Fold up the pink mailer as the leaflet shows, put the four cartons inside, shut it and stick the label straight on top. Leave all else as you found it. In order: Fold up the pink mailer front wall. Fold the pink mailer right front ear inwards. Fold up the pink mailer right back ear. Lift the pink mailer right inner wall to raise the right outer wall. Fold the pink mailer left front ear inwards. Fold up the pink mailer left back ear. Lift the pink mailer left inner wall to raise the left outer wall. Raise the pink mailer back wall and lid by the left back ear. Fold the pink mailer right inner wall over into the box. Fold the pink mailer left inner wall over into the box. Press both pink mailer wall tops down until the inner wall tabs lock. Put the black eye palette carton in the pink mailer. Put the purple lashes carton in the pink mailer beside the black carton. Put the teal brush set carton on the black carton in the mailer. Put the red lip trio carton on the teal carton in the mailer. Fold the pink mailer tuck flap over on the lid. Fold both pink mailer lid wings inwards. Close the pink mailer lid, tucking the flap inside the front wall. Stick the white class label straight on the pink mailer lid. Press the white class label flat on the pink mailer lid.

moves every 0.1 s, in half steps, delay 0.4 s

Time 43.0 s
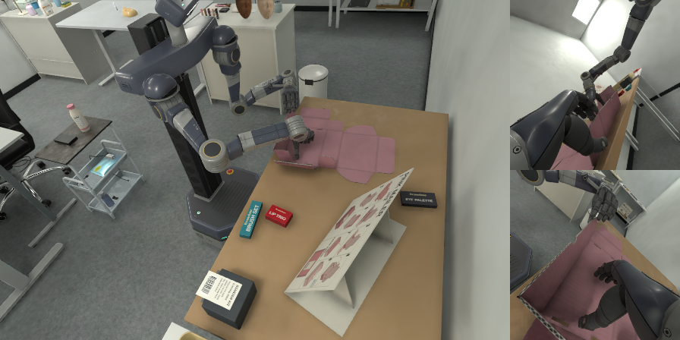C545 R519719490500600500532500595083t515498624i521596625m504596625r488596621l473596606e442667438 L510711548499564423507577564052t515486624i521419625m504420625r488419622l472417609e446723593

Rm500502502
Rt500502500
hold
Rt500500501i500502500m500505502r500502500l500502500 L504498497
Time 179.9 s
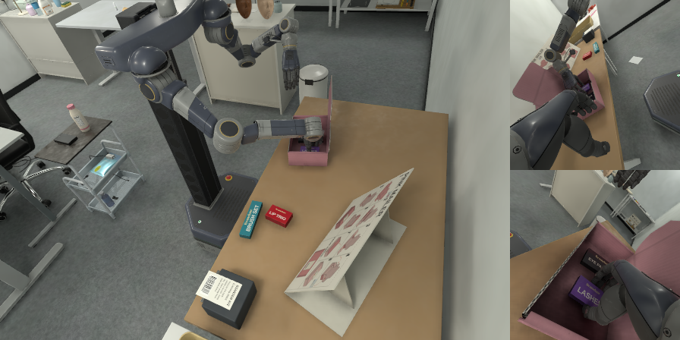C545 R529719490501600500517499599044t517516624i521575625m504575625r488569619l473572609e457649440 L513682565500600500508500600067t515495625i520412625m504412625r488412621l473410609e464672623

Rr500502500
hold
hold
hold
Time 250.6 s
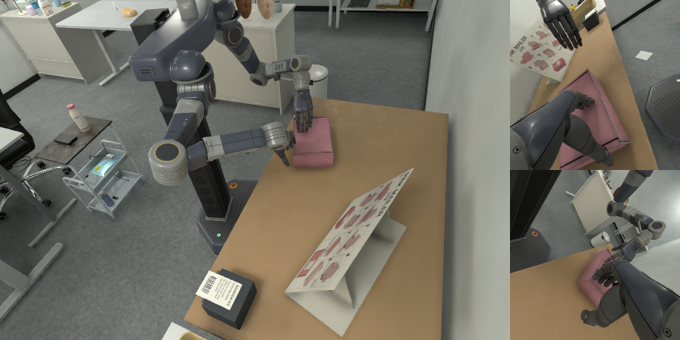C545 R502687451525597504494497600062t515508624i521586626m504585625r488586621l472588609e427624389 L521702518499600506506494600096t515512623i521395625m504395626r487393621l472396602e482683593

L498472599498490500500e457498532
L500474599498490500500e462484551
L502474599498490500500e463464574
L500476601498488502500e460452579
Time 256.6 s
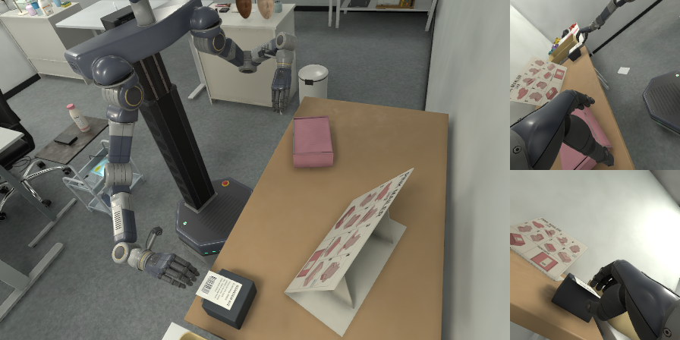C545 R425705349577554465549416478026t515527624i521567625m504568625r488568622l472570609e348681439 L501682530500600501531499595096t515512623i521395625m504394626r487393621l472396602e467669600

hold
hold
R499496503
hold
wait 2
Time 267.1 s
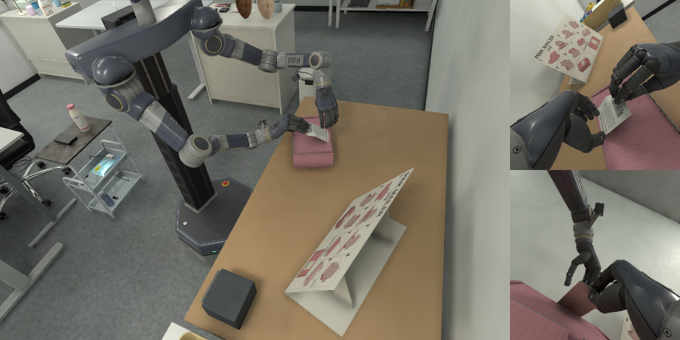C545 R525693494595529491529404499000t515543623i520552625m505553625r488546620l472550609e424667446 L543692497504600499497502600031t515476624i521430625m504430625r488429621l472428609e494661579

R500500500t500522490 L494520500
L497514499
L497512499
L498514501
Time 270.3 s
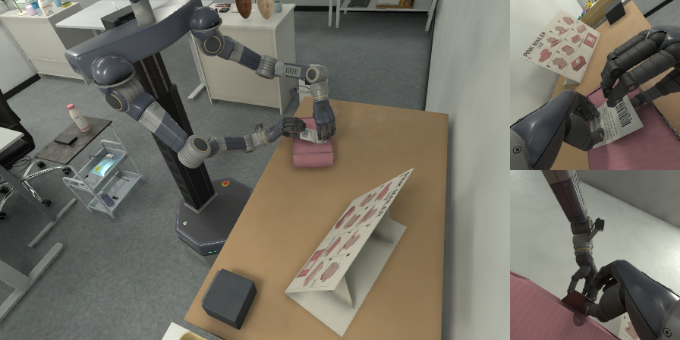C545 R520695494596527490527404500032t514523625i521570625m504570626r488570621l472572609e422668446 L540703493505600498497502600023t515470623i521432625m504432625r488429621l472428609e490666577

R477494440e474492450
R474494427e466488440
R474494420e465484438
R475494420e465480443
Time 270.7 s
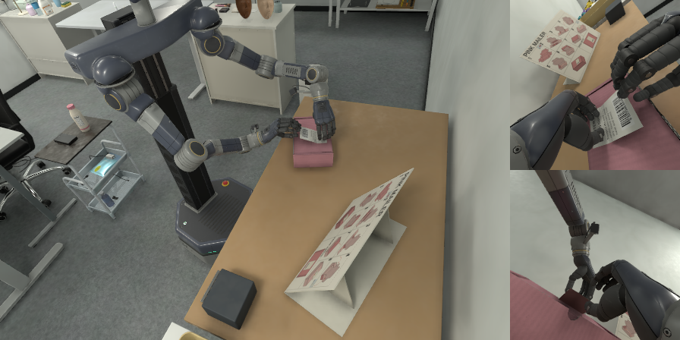C545 R515695493596527490527404500031t514524625i521570625m504570626r488570621l472572609e419669443 L540703493505600498497502600023t515470623i521432625m504431625r488429621l472428609e490666577

R475492420e464478447
R476494426e466476453
R484496455
hold
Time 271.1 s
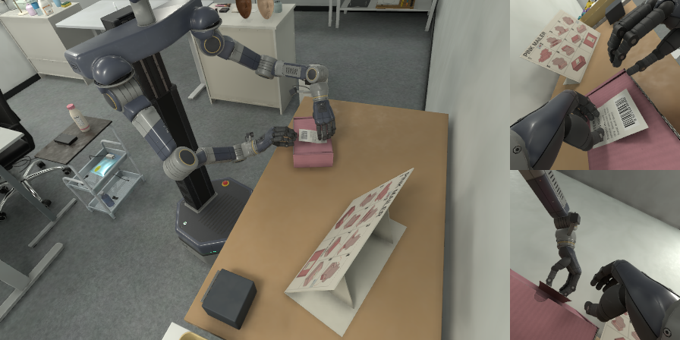C545 R510694478596527491527404500031t515524625i521570625m504570626r488570621l472572609e412666430 L540703493505600498497502600023t515470623i521432625m504431625r488429621l472428609e490666577

hold
hold
hold
hold
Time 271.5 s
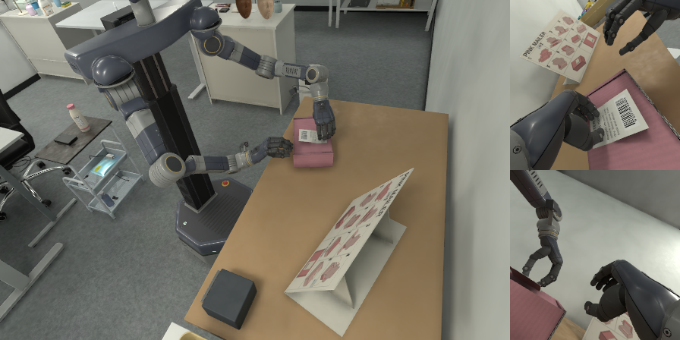C545 R505693463596527491527404500031t515524625i521570625m504570626r488570621l472572609e405662421 L540703493505600498497502600024t515471623i521432625m504431625r488429621l472428609e490666577

R500500500
R502500499
hold
hold
hold
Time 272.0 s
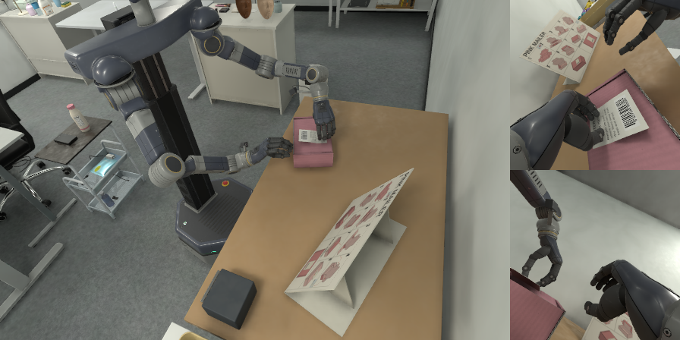C545 R505693463596527491527404500031t515524625i521570625m504570626r488570621l472572609e405662421 L540703493505600498497502600024t515471623i521432625m504431625r488429621l472428609e490666577

L496500501
L494490502
L488482502
L480476503t500502500i500499500m500499500
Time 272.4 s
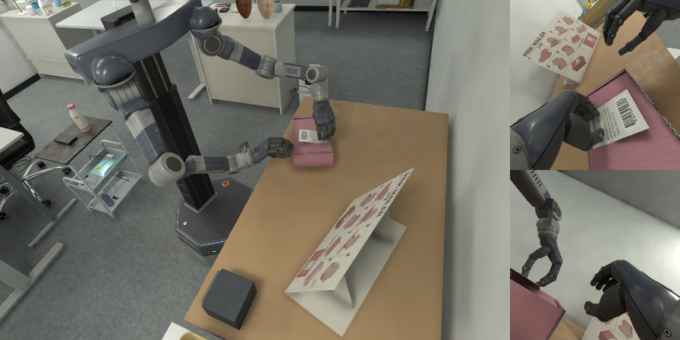C545 R505693463596527491527404500031t515524625i521570625m504570626r488570621l472572609e406662421 L540703493505600498497502600024t515470623i521432625m504431625r488429621l472428609e490666577

L469484503e492500513
L463496505
L467506503
L477512502
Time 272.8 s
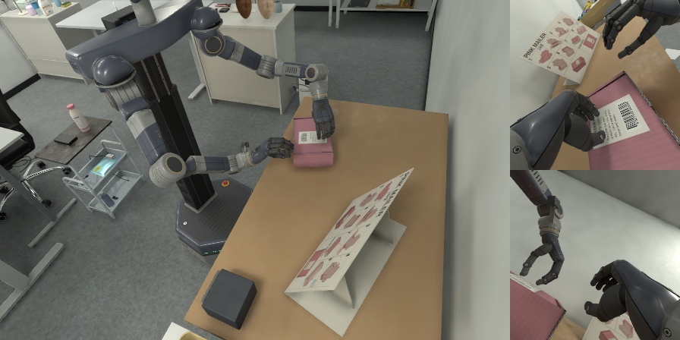C545 R506693463596527491527404500031t515524625i521570625m504570626r488570621l472572609e406662421 L538700493504600498497502600029t515475624i521431625m504431626r488429621l472428609e490666577

R498500501 L485514501
L492514501
L496512499
L498510501
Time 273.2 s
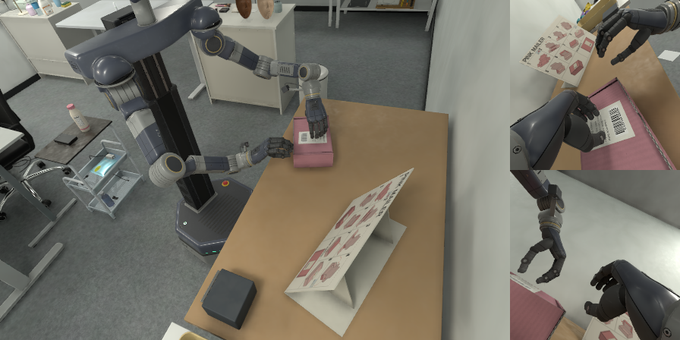C545 R506693463596527491527404500031t515524625i521570625m504570626r488570621l472572609e406662421 L532700494505600498497502600031t515476624i521430625m504430626r488429621l472428609e487668580

L496498501
L494486500
L487478500
L477480502
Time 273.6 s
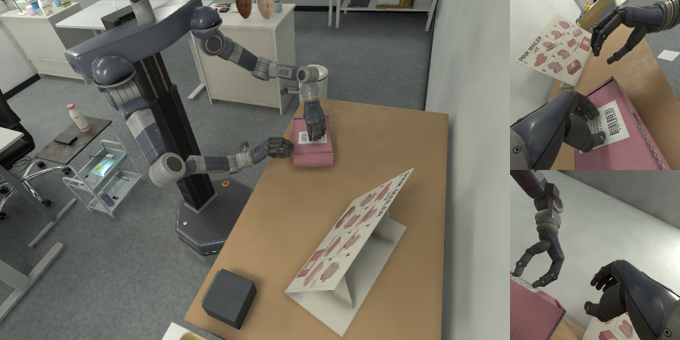C545 R506693463596527491527404500031t515524625i521570625m504570626r488570621l472572609e406662421 L531703494505600498497502600031t515476624i521430625m504430626r488429621l472428609e485670580

L467488503
L463498503
L467508503
L475512502
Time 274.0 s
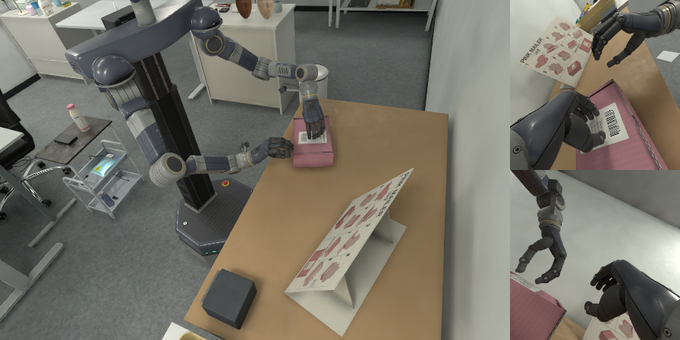C545 R506693463596527491527404500031t515524625i521570625m504570626r488570621l472572609e406662421 L529700494505600498497502600031t515476624i521430625m504430626r488429621l472428609e485669581

L487514500e493504505
L494512500
L498512501
L498512501
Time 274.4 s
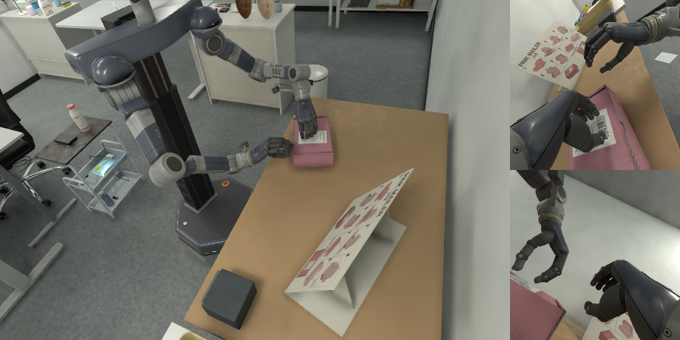C545 R505693463596527491527404500031t515524625i521570625m504570626r488570621l472572609e406662421 L522700495505600498497502600031t515476624i521430625m504430626r488429621l472428609e481672582

hold
hold
hold
L498486501t500506501i500495501m500496500r500496500l500495500
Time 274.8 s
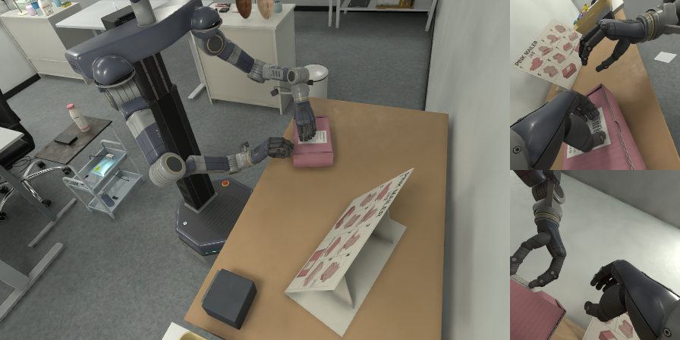C545 R506693463596527491527404500031t515524625i521570625m504570626r488570621l472572609e406662421 L521703495505600498497502600031t515476624i521430625m504430626r488429621l472428609e479673583

L498466505t500516500i500487500m500487499r500488500l500487500
L495454521t500522500i500480500m500484500r500482500l500482499
L491454541t500516500m500484500r500485500
L489456564t500507500m500491500r500491500
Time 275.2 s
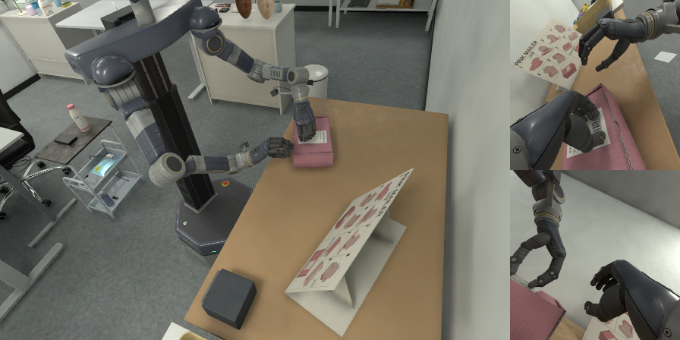C545 R505693463596527491527404500031t515524625i521570625m504570626r488570621l472572609e406662421 L521703495504600499497501600031t515476624i521430625m504430626r488429621l472428609e479673583

L488460579l500498500
L485462584e469492545
L485464584l500499500e469490545
L486464586e468490541
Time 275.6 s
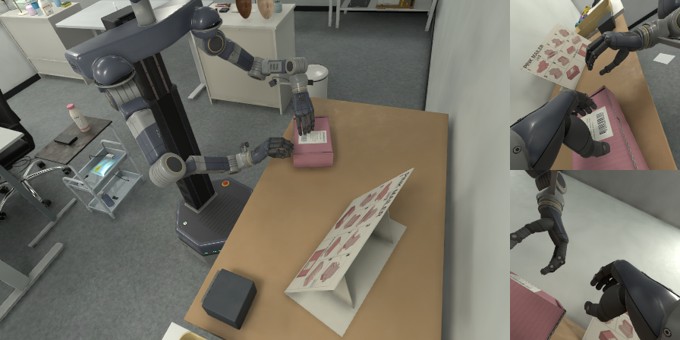C545 R506693463596527491527404500031t515524625i521570625m504570626r488570621l472572609e406662421 L520694501505600498497502600071t515497625i521410625m504411625r487411622l472409608e480671586

L486462586
L485462584
L486464579
L490478548
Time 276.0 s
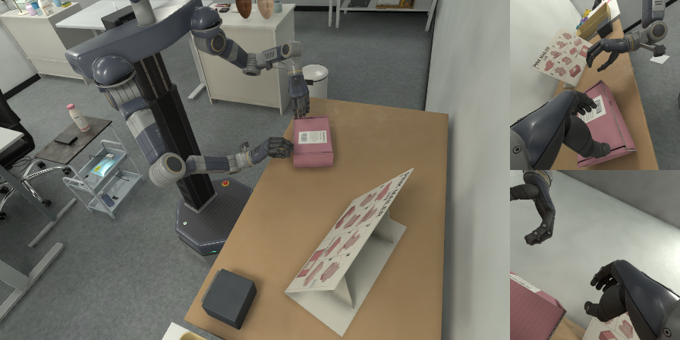C545 R506693463596527491527404500031t515524625i521570625m504570626r488570621l472572609e406662421 L518685520505600498497502600072t515497625i521409625m504409625r487409622l472408608e472670595

hold
hold
hold
hold
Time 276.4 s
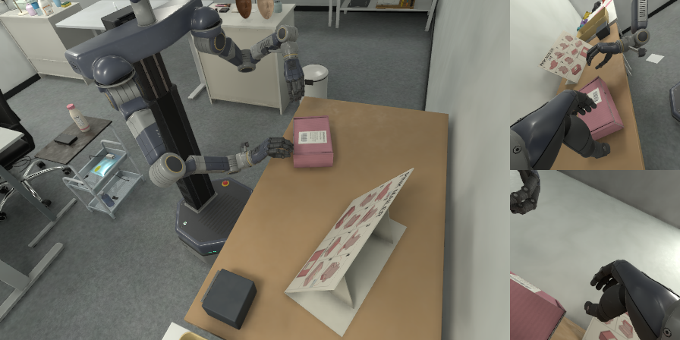C545 R506693463596527491527404500031t515524625i521570625m504570626r488570621l472572609e406662421 L515678538505600498497502600072t515497625i521409625m504409625r487409622l472407608e465669603

L498498501
R488490490t500492500i500508500m500508500r500508500l501508500
R472478470t500484500i500515500m500515500r500513501l501514500
R463468456m500514500r500513500l501511500e466470459
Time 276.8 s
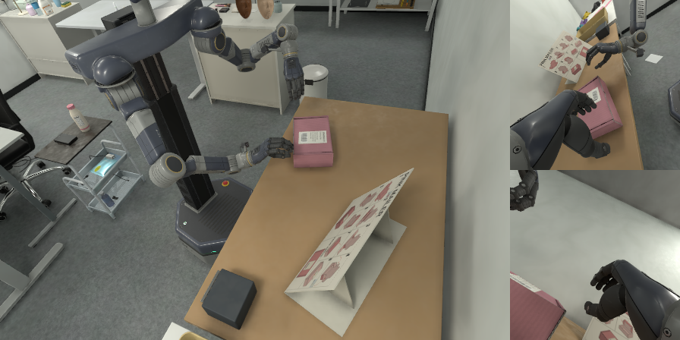C545 R506693463596527491527404500031t515524625i521570625m504570626r488570621l472572609e406662421 L515678538504600498497502600072t515497625i521409625m504409625r487409622l472407608e464668603

R460464455r500509500e466464457
R460464455l500503500e452472462
R460466455i500501500l500503500e437482467
R468474465
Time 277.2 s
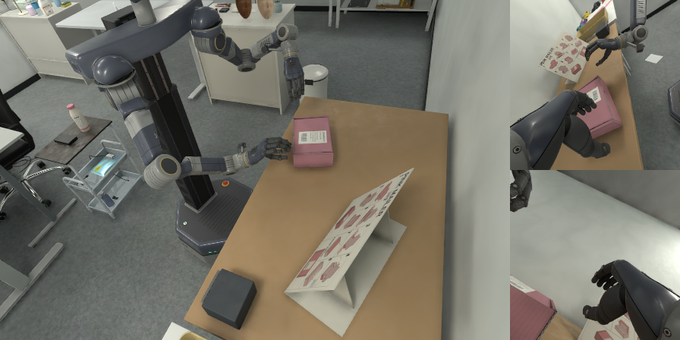C545 R502690459596527490527404500053t514513625i521581625m504581626r488580622l473583610e403661418 L515678538504600498497502600072t515497625i521409625m504409625r487409622l472407608e464668604

R484486485
hold
hold
R498500501
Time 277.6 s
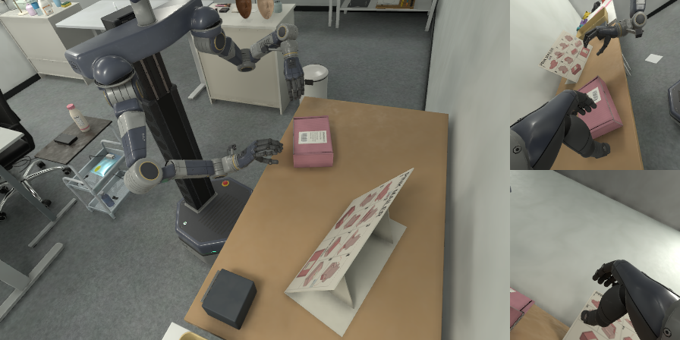C545 R494683449596527490527404500063t514508625i521585625m504586626r488586622l473588609e392654409 L515678538504600498497502600072t515497625i521409625m504409625r487409622l472407608e464668603

hold
hold
R496498499
R496498499
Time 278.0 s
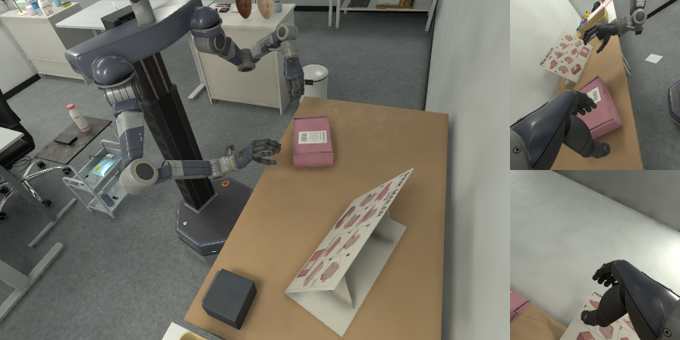C545 R493682448596527491527404500063t514507625i521585625m504586626r488586622l473588609e389653407 L515678538504600498497502600072t515497625i521409625m504409625r487409622l472407608e464668603

hold
hold
hold
hold
hold
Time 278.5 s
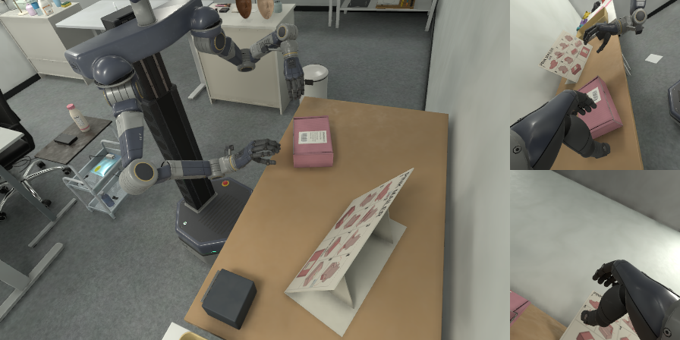C545 R493682448596527491527404500063t514507625i521585625m504586626r488586622l473588609e389653407 L515678538504600498497502600072t515497625i521409625m504409625r487409622l472407608e464668603

hold
hold
hold
hold
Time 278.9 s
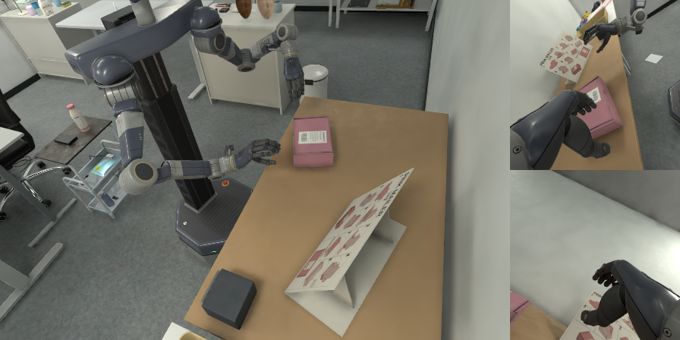C545 R493682448596527491527404500063t514507625i521585625m504586626r488586622l473588609e389653407 L515678538504600498497502600072t515497625i521409625m504409625r487409622l472407608e464668603

hold
hold
hold
hold
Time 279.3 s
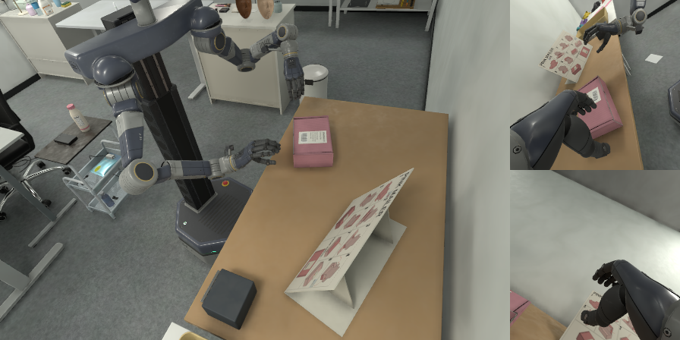C545 R493682448596527491527404500063t514507625i521585625m504586626r488586622l473588609e389653407 L515678538504600498497502600072t515497625i521409625m504409625r487409622l472407608e464668603

done
